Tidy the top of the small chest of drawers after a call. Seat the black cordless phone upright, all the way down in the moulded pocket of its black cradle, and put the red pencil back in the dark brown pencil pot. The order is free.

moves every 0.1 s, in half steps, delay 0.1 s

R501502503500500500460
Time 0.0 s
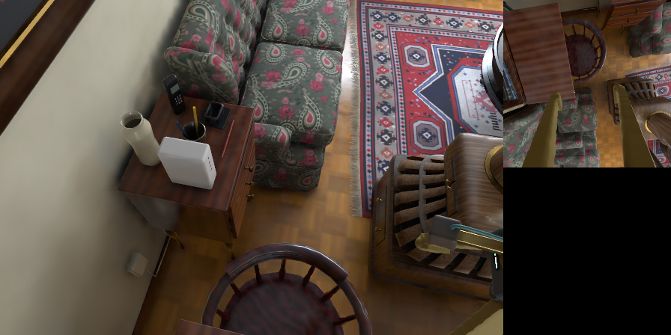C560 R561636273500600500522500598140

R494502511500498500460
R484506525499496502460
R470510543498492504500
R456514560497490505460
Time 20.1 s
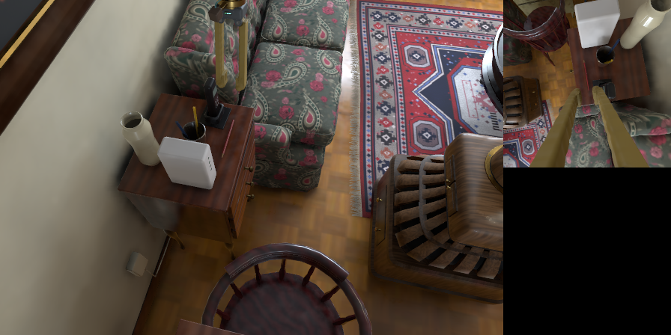C560 R477683424494597478403500525027

R486596447521496495500
R486590451521496495500
R487586454518496496500
R489568462514498499500
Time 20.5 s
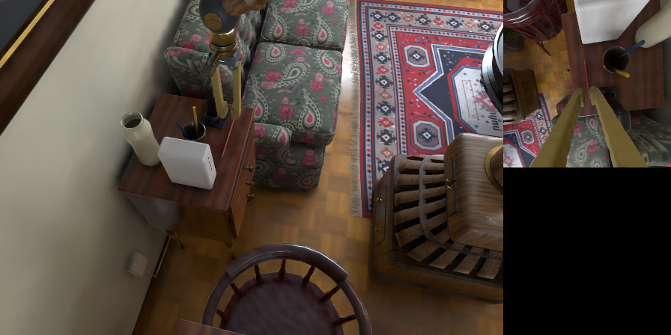C560 R474703413499600492402500522014

R493552471510500499500
R495530484505500498500
R499516493503498499500
R500506500
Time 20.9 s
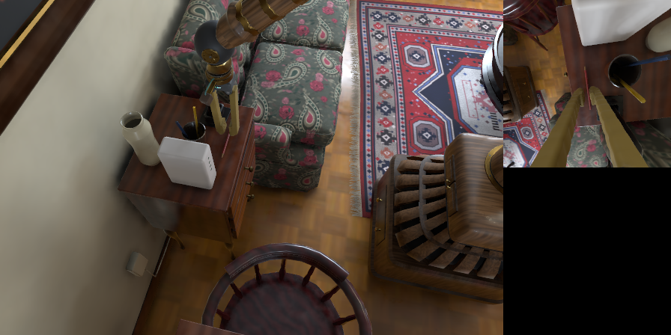C560 R472712408500600499402501521014

hold
hold
R501510503500502500500
R498520504
R498528504
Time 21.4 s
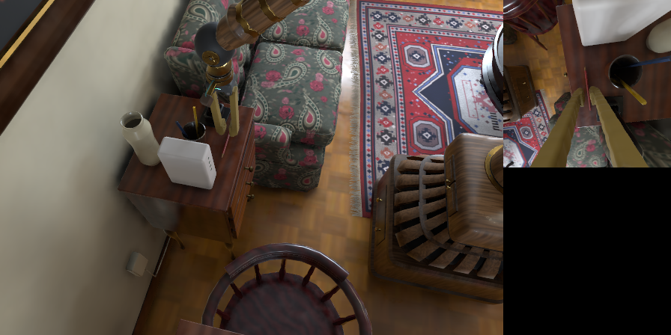C560 R472713408500600499402500521014

R498532504
R499532502
R499530502
R499524502502502501500
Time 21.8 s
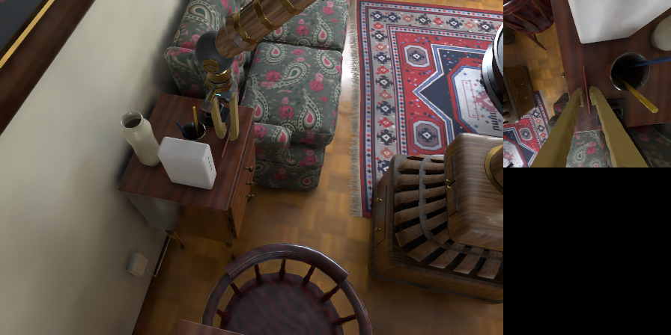C560 R472719408500600499402500521014

R502518501
R507508499
R514506499
R519506499
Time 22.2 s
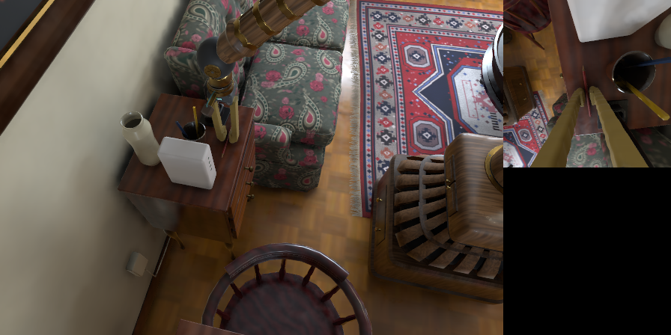C560 R472722408500600500402500522013

R519506499
R512502502
R509496509
R506494522
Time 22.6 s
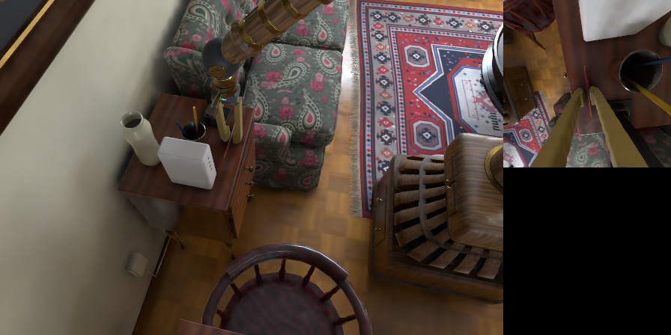C560 R475722407500600500402500522014

R507494533
R508500539
R509504537
R506510526
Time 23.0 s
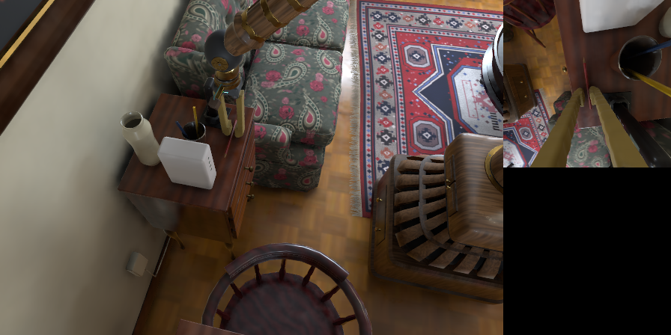C560 R476721413500600500402500522014

R503512515500500500495
R504510505500506500500
R509506500500512500500
R517506498500520500500
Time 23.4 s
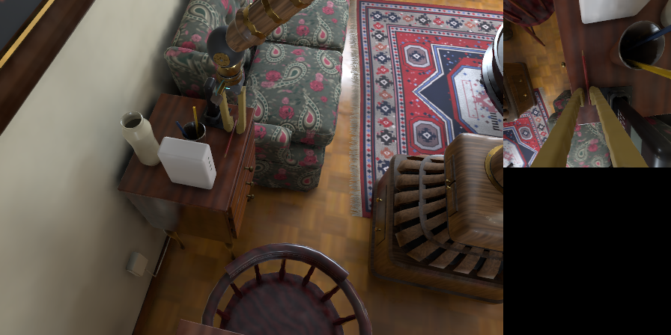C560 R477722417500600500403500524013

R522506494500528500500
R524506490500534500500
R525506488498538499500
R526506487498540499500
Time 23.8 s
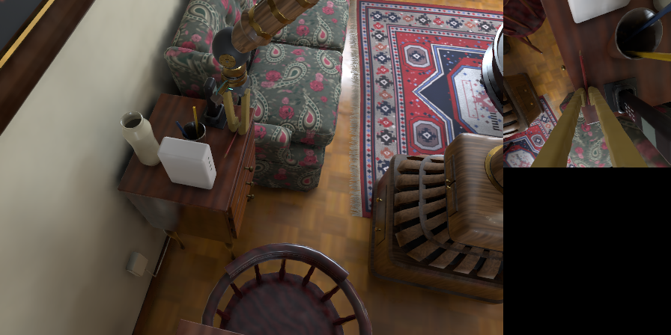C560 R481722416499600500409499541007

R525506484500538500500
R523506483500538500500
R521506482498538499500
R520506481498538499500
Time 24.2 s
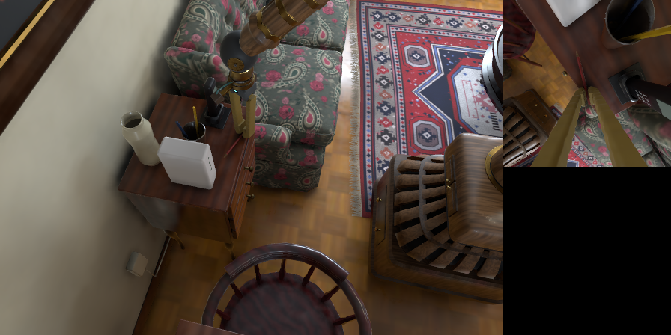C560 R486722413499600500424499565007

R518506480500538500500
R517506482500536500500
R514506483498532499500
R509506487498524499500
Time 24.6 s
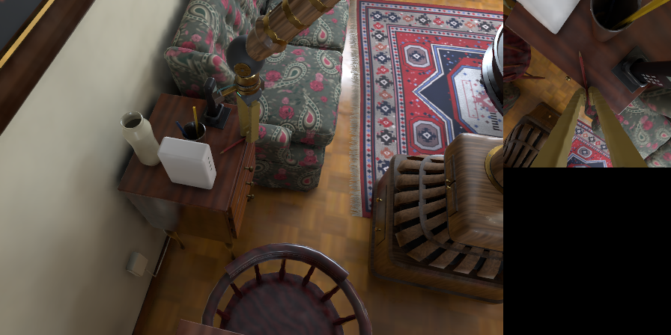C560 R489722409499600501445499583008

R508506490498516499500
R506506494498510499500
hold
hold
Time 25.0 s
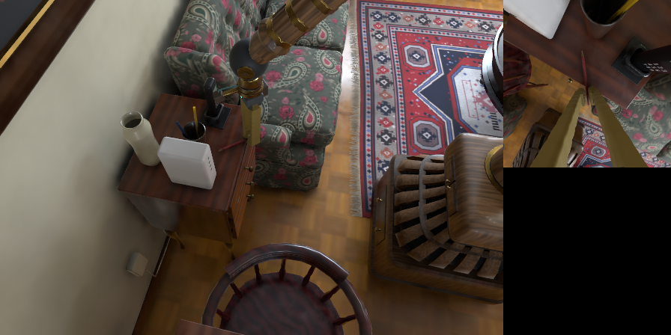C560 R491722406499600501457499590009

hold
R502506501495500504505
R504506502493500512500
R504506500489500519500
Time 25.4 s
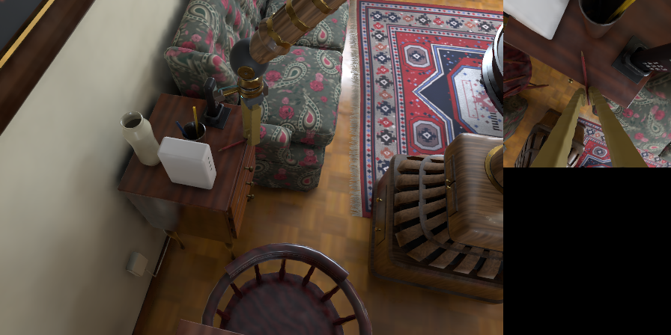C560 R491722406498600500458500591008

R506504501487500525500
R506502506487500525500
R505502507487500523500
R503500504489500524500
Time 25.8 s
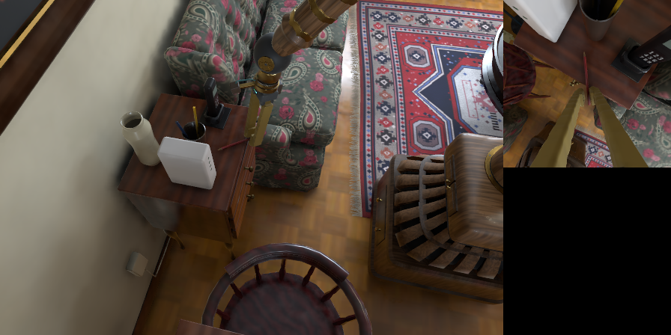C560 R492722406481598491458500591014

R503500506491500520500
R504500505492500518500
R504502505491500516500
R504502505491502516500
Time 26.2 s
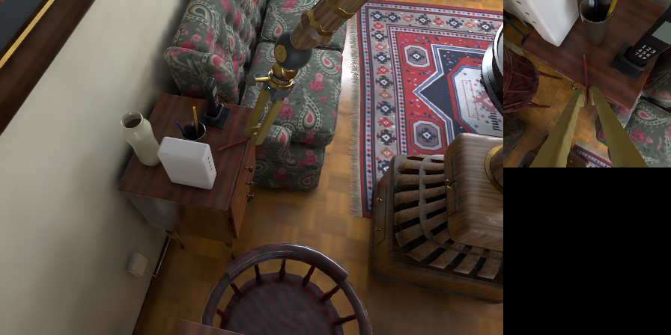C560 R492722407467593485458500591014

R504504502491502516500
R503504504493500517500
R504504505493500517500
R505504503493500517500
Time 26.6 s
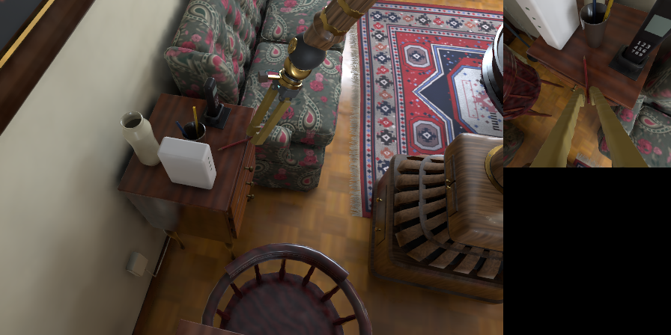C560 R493722407456588480459500591014

R504504502490500518500
R503506504488500521500
R503504506488502526500
R504504505489502524500
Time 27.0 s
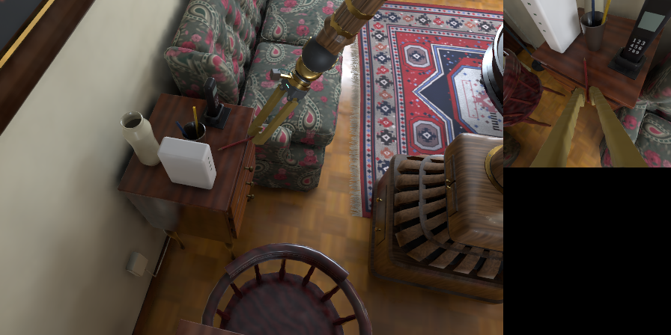C560 R494723408445580475459501591014

R502504505493500517500
R500502504497500510500
hold
hold
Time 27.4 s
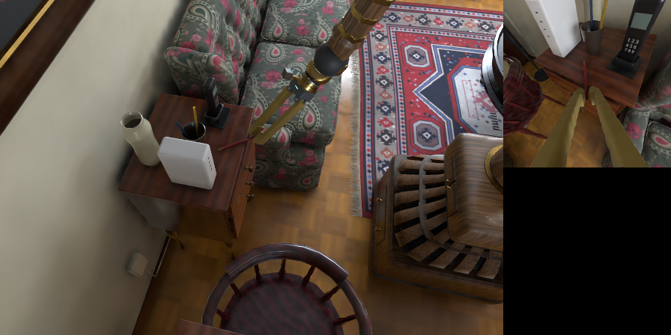C560 R494723408436571472460500591014

R500502500500500500486
hold
hold
R501502503
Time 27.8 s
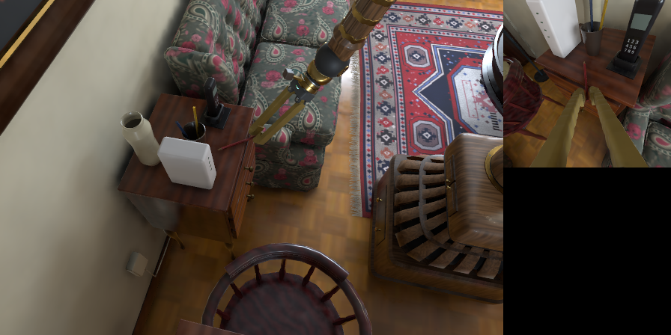C560 R494723408435571472460500592014

hold
hold
hold
hold
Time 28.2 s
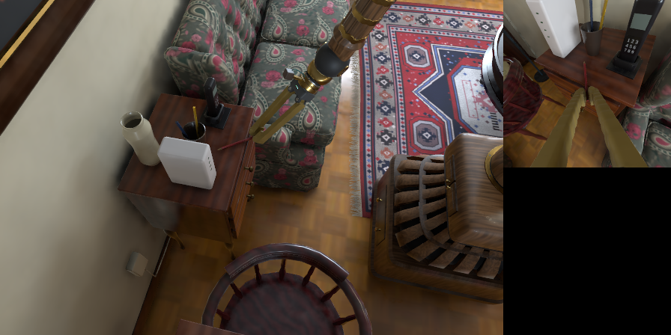C560 R494723408435571472460500592006

hold
hold
R499490502
R499478502501498498500
R496464498506498494500
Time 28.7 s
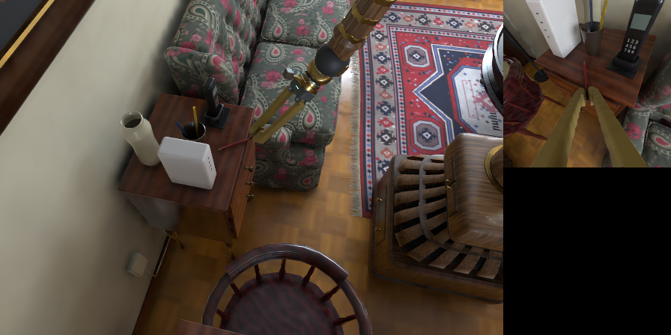C560 R494723408435571472460500592006

R492458493510496490500
R488456493512496486500
R486458492515494485500
R488462493516494484500
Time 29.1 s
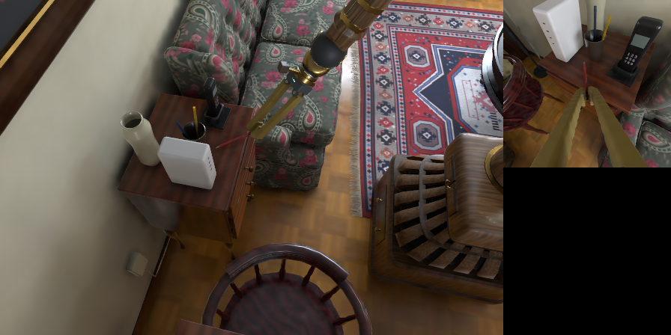C560 R493714407441576475457497590006

R488470493515496485500
R488476498513496489500
R490480497510496490500
R491480495510496490500
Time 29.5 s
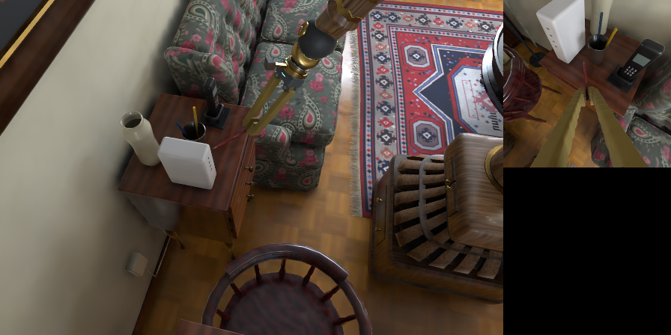C560 R490707405450584481453492588006

R491480495510496490500
R491478495510498490500
R491480495510498490500
R491480495513496489500
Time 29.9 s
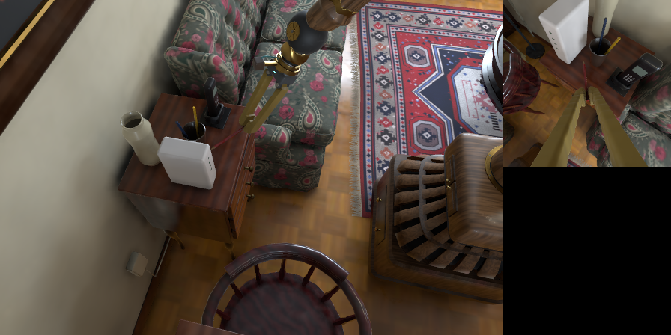C560 R488702404457589487450489586006

R492480498513496489500
R490476497512496486500
R488470493516494484500
R486464492520494481500
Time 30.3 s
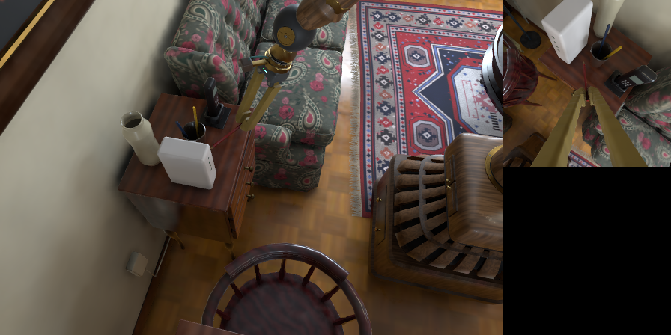C560 R486696403464593494447485583006

R482456490523492479500
R480450491525492475500
R478446490528492474500
R476446489528492474500
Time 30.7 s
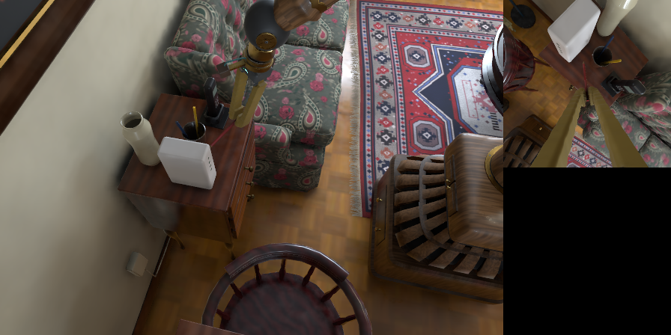C560 R482687400479598508440481578006

R476444489528492474500
R477444487528490474500
R477446487528490474500
R474452490529492472500
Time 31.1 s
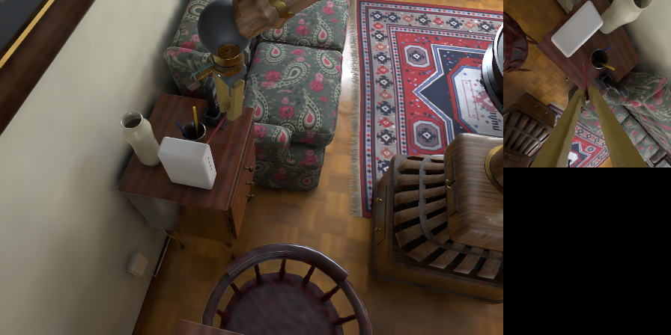C560 R477674397496596526431478569006

R468462496527492472500
R462474499527490472500
R454486504525490475500
R453496506526492478500
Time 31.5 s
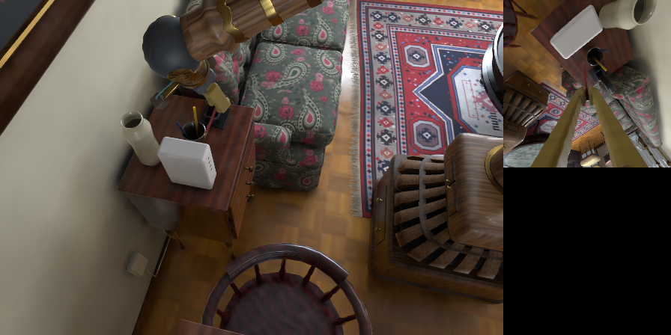C560 R470665396512589545423480561006

R461502508521494482500
R471506507515494485500
R484506505
R494506503504498497500
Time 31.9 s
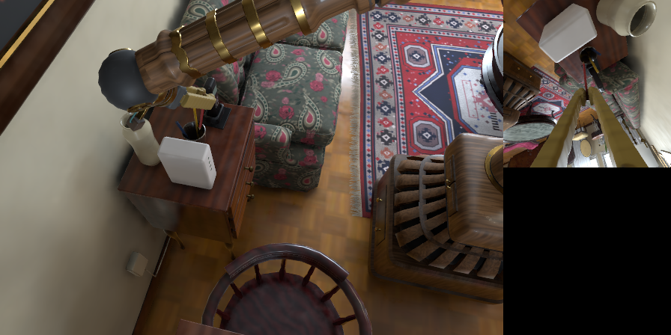C560 R461663397521579558418482554006

hold
hold
hold
R499512502
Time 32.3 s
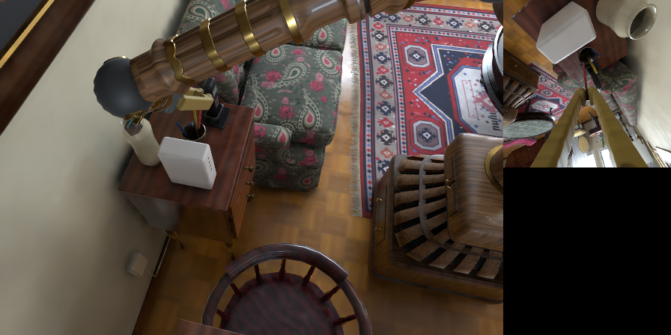C560 R460664397521578559417482553006

R496524503
R494540503
R491550504
R489560503499500497500
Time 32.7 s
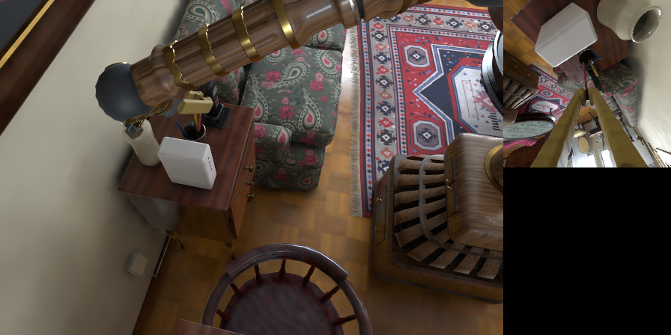C560 R459668398521578559417482553006

R489564503
R490564501500498500500
R490554501
R490546501
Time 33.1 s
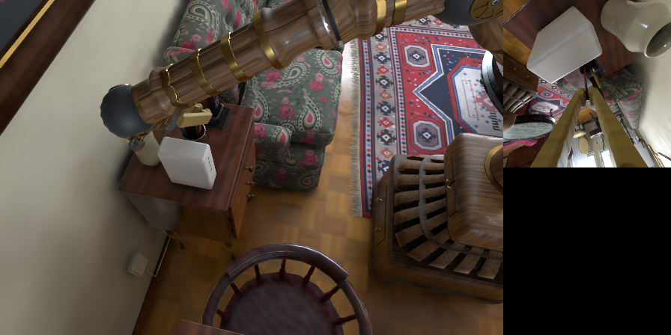C560 R457681398522577559417483553006

R494534503
R495524502
R497516501
R500510500
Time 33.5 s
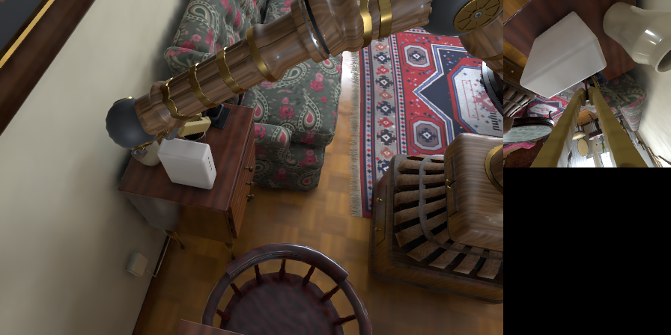C560 R455689398522577559417483553006

hold
R501502503
hold
hold
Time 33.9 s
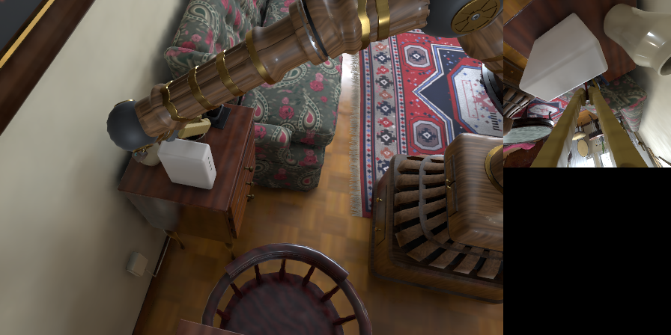C560 R455690398521578559417483552006

hold
R502502501500500500512
hold
hold
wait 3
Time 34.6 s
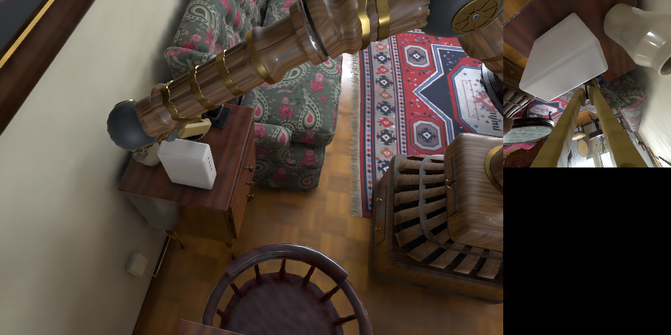C560 R455690398521578559417483552012

hold
hold
R498498499
R497490494
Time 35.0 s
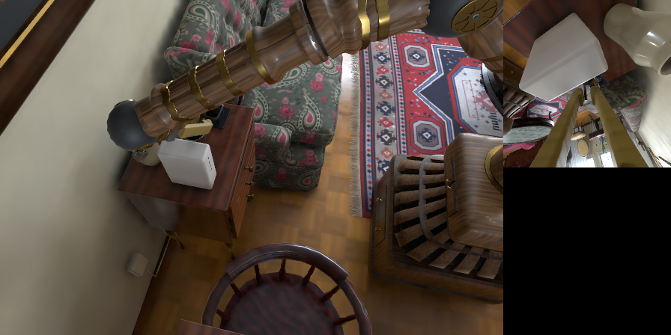C560 R455690398521578559417483552018

R499480486
R500468479
R507458474498500499522
R523450471
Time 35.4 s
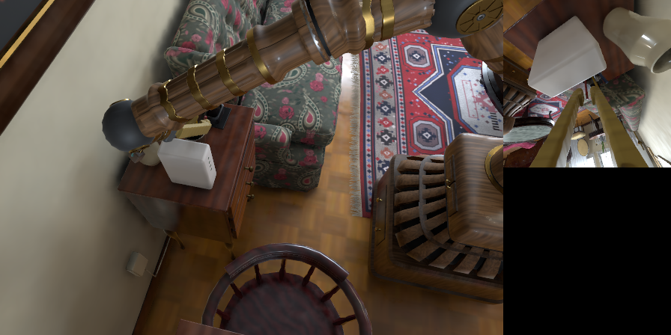C560 R455685395521578559417483552018

R536446472
R544446474
R545456481
R537466486
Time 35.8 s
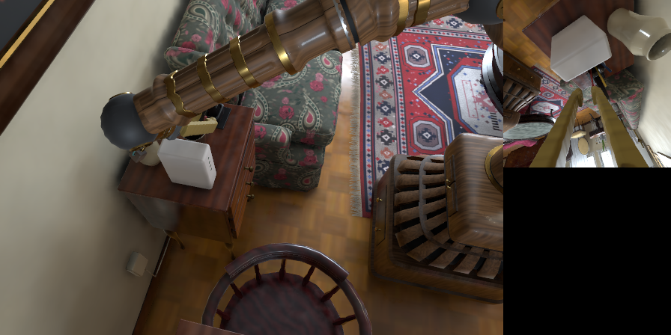C560 R461674388521578559416483552028

R524480493
R510492499
R504500502
hold
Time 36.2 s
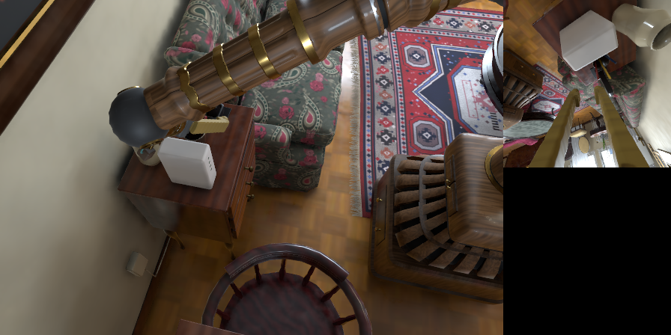C560 R467669386521578559416483552040

hold
hold
hold
hold
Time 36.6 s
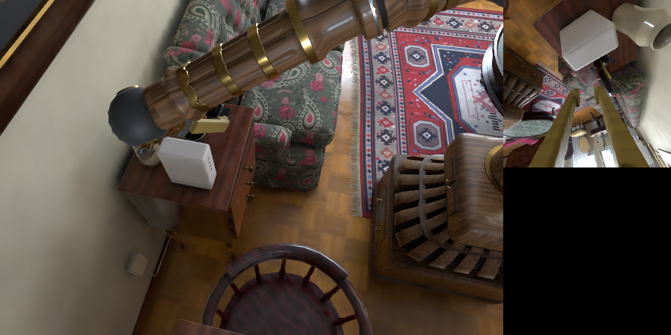C560 R467669386522578559417483553040

hold
hold
hold
hold
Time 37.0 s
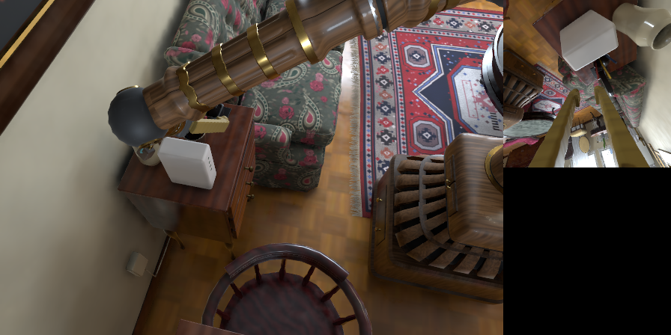C560 R467669386522578559417484553040

done
